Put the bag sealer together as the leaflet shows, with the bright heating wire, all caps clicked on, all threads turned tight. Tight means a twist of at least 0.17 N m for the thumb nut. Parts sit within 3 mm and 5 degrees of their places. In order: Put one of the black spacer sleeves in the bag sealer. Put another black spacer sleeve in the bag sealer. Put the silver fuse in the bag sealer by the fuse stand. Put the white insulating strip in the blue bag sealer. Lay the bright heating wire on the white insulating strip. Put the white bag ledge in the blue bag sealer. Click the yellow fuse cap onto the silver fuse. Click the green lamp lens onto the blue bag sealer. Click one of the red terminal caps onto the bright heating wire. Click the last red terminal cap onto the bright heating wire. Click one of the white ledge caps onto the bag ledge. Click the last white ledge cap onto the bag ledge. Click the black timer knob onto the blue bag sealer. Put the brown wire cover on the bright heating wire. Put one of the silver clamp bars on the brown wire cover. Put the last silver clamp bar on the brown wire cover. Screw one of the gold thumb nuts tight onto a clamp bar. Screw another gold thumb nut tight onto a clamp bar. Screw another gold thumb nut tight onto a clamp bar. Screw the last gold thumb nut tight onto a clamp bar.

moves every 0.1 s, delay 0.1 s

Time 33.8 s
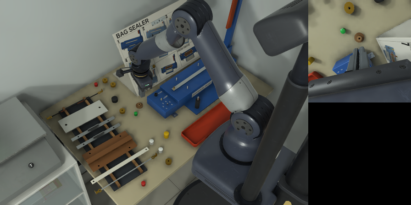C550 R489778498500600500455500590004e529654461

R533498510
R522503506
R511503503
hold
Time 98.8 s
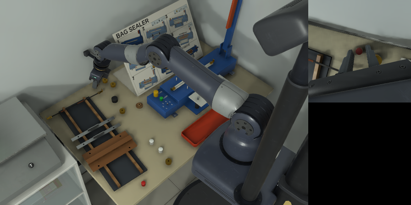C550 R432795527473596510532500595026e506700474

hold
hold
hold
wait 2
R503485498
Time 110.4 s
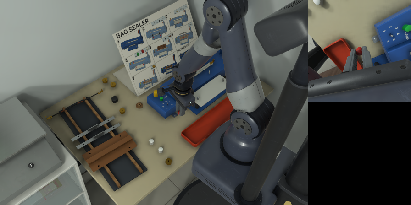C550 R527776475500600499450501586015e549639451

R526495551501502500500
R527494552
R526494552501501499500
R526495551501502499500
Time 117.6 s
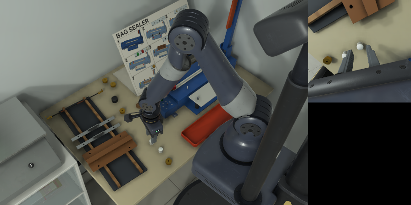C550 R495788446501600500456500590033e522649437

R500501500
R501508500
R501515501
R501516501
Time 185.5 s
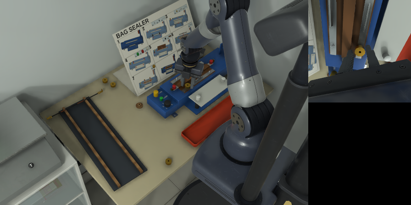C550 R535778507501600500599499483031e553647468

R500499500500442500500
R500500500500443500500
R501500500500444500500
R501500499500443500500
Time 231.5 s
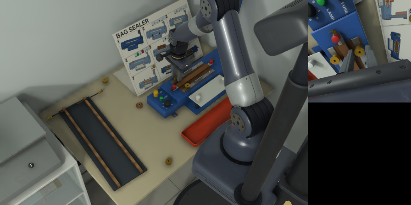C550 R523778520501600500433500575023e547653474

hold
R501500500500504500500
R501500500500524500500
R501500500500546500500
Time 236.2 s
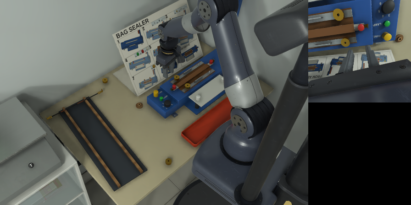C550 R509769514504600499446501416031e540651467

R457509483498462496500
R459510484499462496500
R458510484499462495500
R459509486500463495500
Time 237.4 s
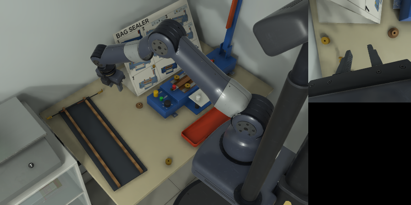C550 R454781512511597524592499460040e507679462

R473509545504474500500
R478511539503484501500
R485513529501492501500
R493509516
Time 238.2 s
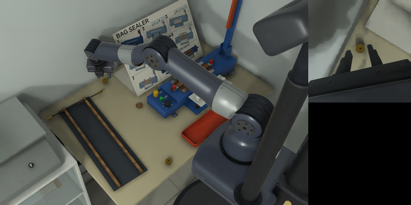C550 R441788532503595530600499493040e504697470

hold
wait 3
R501506500
R501513501
R502514501
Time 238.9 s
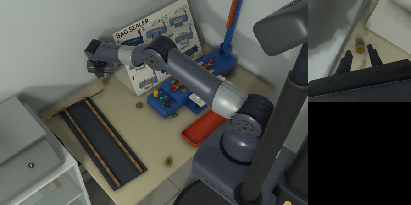C550 R441791532503595530600499493040e503699470

R501510500
R501506499
R501503500
hold
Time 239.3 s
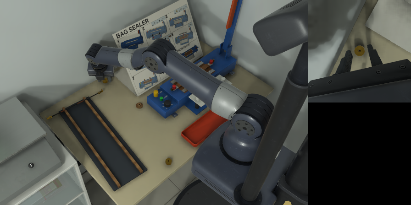C550 R442794532503595530600500493040e503702470

R501500500
R501499500500499500460
hold
hold
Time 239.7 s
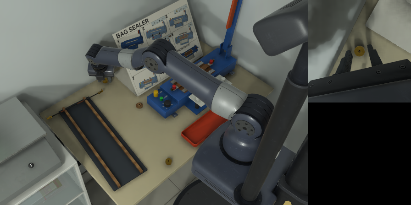C550 R442794532502595530600499494040e503702471

hold
hold
hold
hold
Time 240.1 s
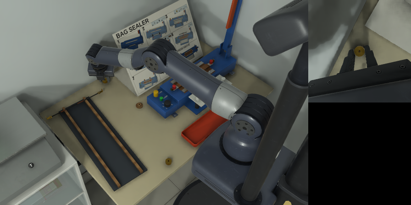C550 R442794532502595530600499494023e503702471

hold
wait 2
R505489492
R511479482
R518474471500496500500
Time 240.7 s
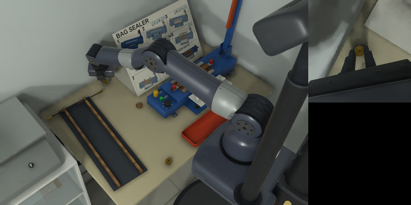C550 R443791530502595530600500494022e504694469

R524475462500492500500
R528475459500487500500
R531477461500482499500
R538478470500478499500
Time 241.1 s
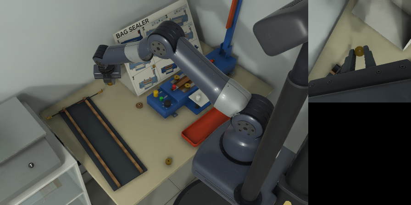C550 R453781514497595531600500510022e512669459

R545479482499475499500
R549482496499474499500
R551484506499474500500
R551486513500475500500
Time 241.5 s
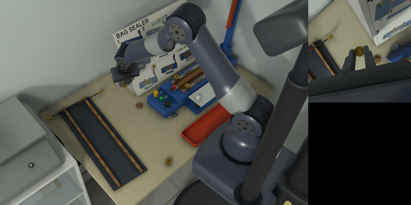C550 R472772508487595527589499546022e528653458

R550487516500475499500
R551489517500474499500
R552491517500473499500
R552494515500473499500
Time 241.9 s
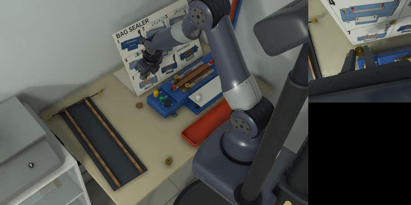C550 R494767514478596519565500576022e544646461

R552498514500474500500
R553501514500473500500
R553503513501473499500
R553505512501473499500
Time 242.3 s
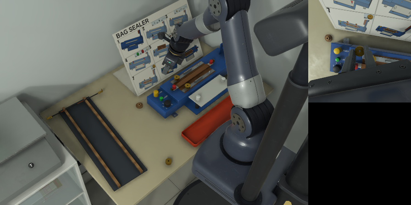C550 R517767520472596509531500595022e556645467

R553506511500474499500
R553505512500476500500
R553505513500479500500
R553506512500484499500
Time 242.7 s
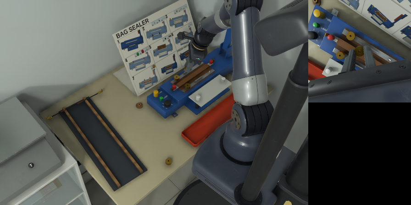C550 R540769525470596498494500600022e568648475

R550507512500489499500
R539508510501494499500
R526509506
R513506503
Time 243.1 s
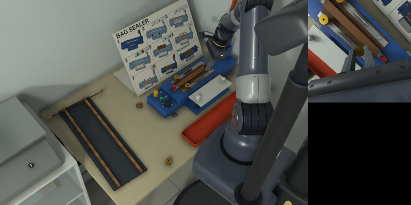C550 R559773530472596494480500598022e576651480

R504502501500500500500
hold
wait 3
R499499499
hold
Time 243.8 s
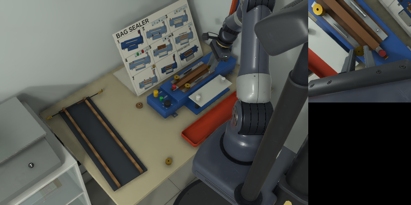C550 R561774530472596494480500598022e577652480

hold
hold
R500502499
R499505499
R500506499
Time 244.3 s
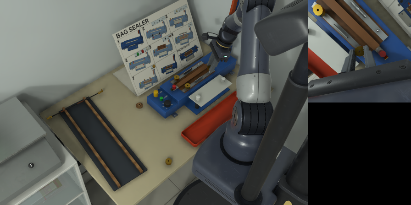C550 R561775530472596494480500598022e577652481

R500506499
R500506499
R500506499500500500514
hold
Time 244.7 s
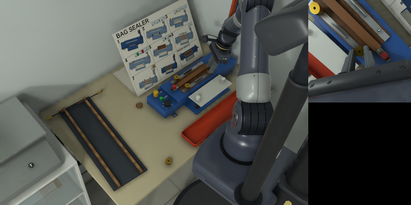C550 R561777530472596494480500598023e577654483

hold
R500500500
R500500500500500499500
R500500499502500492500
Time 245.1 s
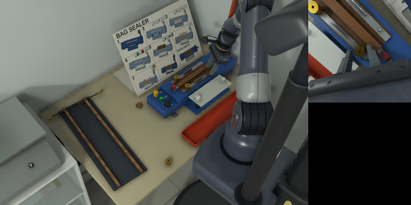C550 R561778530472596494480500598036e577654483

R500500499503500484500
R500501499504500481500
R501500500505496482495
R500499500504476490500
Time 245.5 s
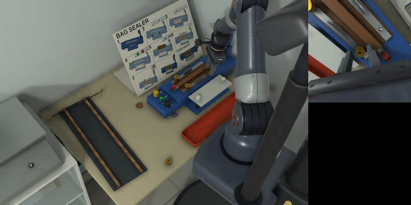C550 R561779530494600498479500598036e569652480

R500499500502455496500
R501500500500446499500
R500500499500445500500
R500500499500444500500
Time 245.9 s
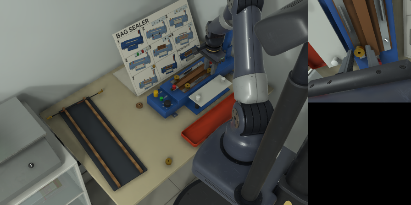C550 R561779530501600500424501565031e568652480

R500499499500448500487
R500499500500468500500
R500499500500488500500
hold
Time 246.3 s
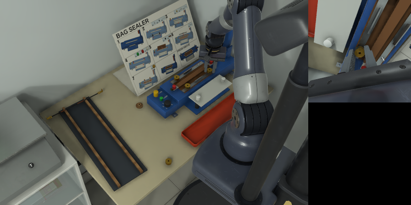C550 R561779530501600500401501510024e568652480

hold
R500499500500501500493
R500499500500500500504
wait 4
R500499500500525500500
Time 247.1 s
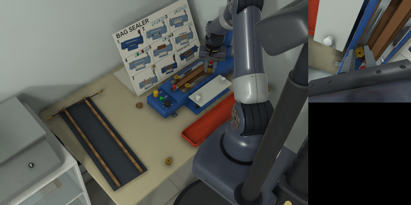C550 R561779530501600500400501509024e568652480

R500499500501550500500
R500499500501559500500
R500499500500559500500
R500499500500559501500
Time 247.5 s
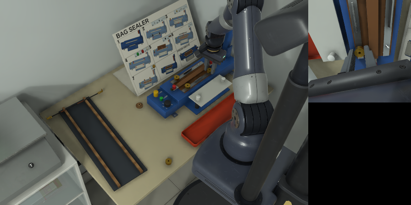C550 R561779530501600500439501579024e567652480

R500499500501558501500
R500499500501560500500
R500499500500559500500
R500499500500559500500
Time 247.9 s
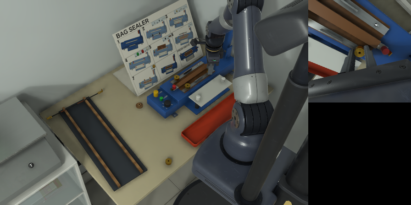C550 R561779530501600500523500597024e568652480

R500499500500559500500
R500499500500560500500
R500499500501558500500
R500499500501560500500
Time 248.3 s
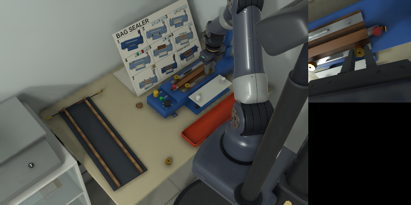C550 R561779530501600500589499545024e568652480

R500499500500560500500
R500499499500559500500
R500499499501559500500
R500499499501560500500
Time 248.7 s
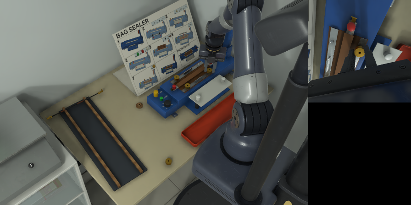C550 R561779530501600500591499458024e568652480

R500499499500559501500
R499499500500559501500
R499499500500558500500
R499499500501559500500
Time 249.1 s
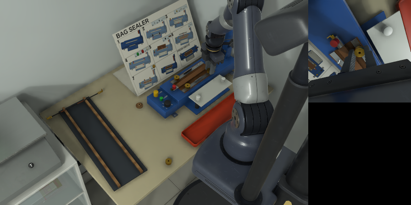C550 R561779530501600500524499403024e568652480

R499499500501559500500
R499499500501560500500
R499499500501559501500
R499499500501559501500
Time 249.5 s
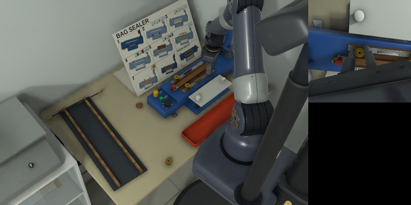C550 R561779530501600500439500420024e568652480

R499499500500555500500
R500499500500534500500
R500499500501512500500
hold
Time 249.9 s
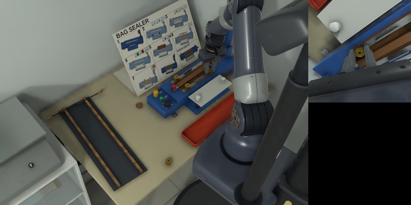C550 R561779530501600500408501462024e568652480

hold
R499499500500499500510
R499499500500500500507
hold
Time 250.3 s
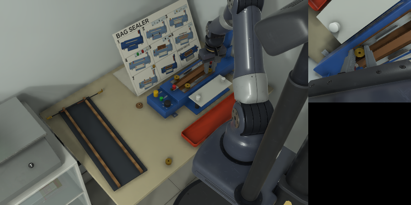C550 R561779530501600500407501462031e567652480

hold
R501499499500496500500
R501499499500476500500
R501499499500454500500
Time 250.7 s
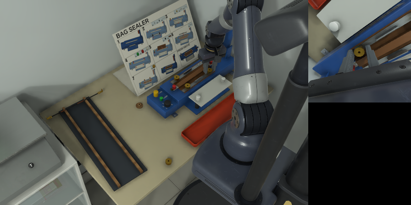C550 R561778530501600500414501449031e568652480

R500499500500444500500
R500499500500444500500
R500500499500443500500
R500500499500444500500
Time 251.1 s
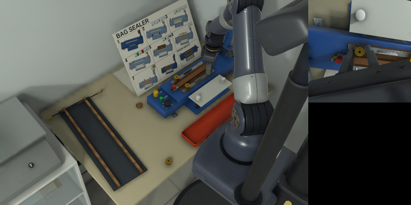C550 R561778530501600500482500402031e568652480

R500499499500444500500
R500499500500443500500
R501500500500443500500
R501500499500443500500
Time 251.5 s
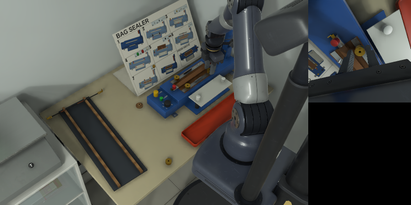C550 R561778530501600500562500421031e568652480

R500499499500443500500
R500499499500443500500
R500500500500443500500
R500500500500444499500
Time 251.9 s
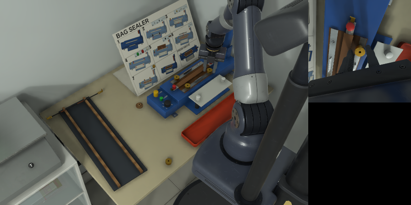C550 R561778530500600500600500496031e568652480

R500500499500444499500
R500499499500443500500
R501499499500444500500
R501499500500443500500
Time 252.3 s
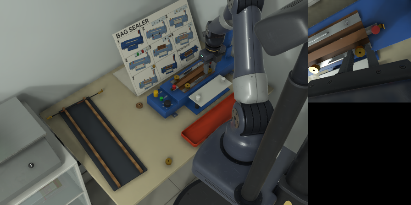C550 R561778530501600500569499572031e568652480

R500500500500443500500
R500500499500443500500
R500500499500442499500
R500499500500447499487
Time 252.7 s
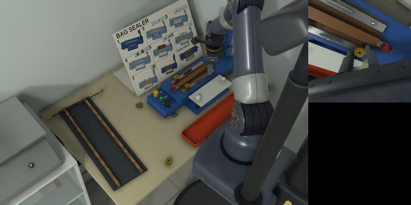C550 R561778530501600500490500599031e568652480

R500499500500467500500
hold
hold
R501499500500504500500
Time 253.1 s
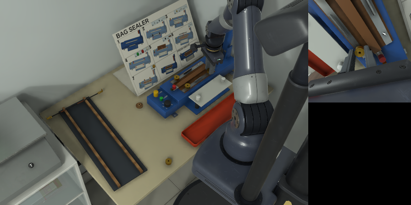C550 R561778530501600500462501592024e568652480

R501499500500524500493
R501499500501545500504
R501499500501555500500
R501499500500556500500
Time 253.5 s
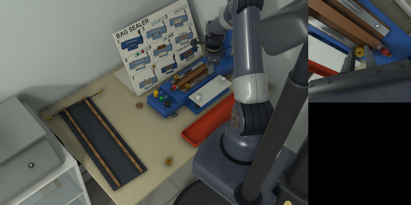C550 R561778530501600500517500599024e568652480

R501499500500557500500
R500499499500557500500
R500499499500556500500
R500499499500557500500
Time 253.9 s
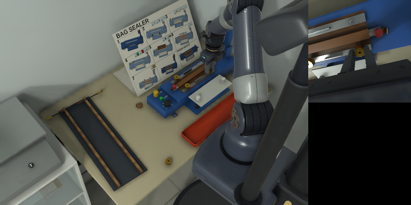C550 R561778530501600500585499552024e568652480

R500499499500557500500
R500499499500557500500
R500499499500558500500
R500499499500556500500
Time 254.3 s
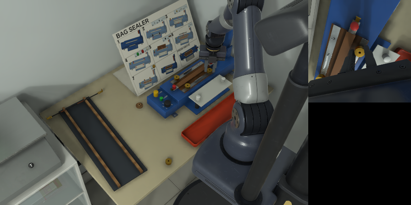C550 R561778530501600500595499469024e568652480

R500499499500556500500
R499499499501557500500
R499499499500557500500
R499499499500556500500
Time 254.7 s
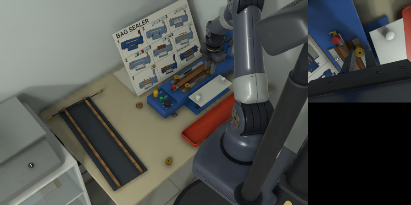C550 R561778530501600500540499408024e568652480

R499499499500558500500
R499499500500557500500
R499499500501556501500
R499499500501557501500
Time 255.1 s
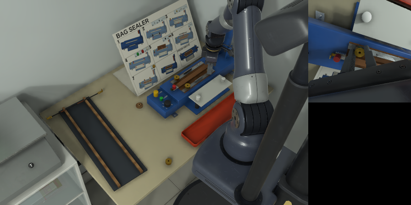C550 R561778530501600500456500410024e568652480

R499499500501557500500
R499499500500553500500
R499499500500533500500
R499499501501512500500
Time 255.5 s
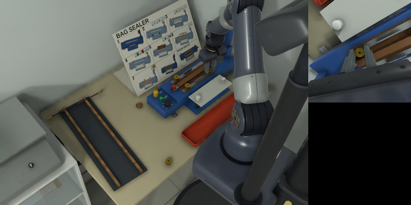C550 R561778530501600499408501460024e568652480

hold
hold
R499499501500500500510
R499499501501500500507
